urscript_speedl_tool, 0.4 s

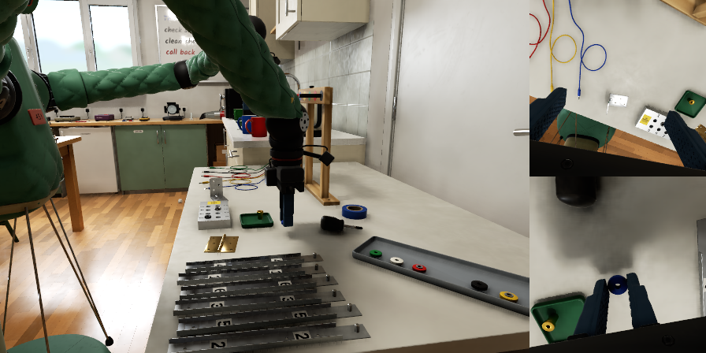R 45 254 679, 0 100 0, 15 0 -99, 22. L -39 24 1019, 0 100 0, 35 0 -94, 110. Camera 294, 0 23 97, 100 1 0

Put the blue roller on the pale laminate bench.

speedl(in_tool([-0.012, -0.007, 0.057, 0.00, 0.00, 0.00]), a=5) # right
rq_move(210) # right
speedl(in_tool([0.000, 0.001, 0.000, 0.00, 0.00, 0.00]), a=5) # left
rq_move(0) # left
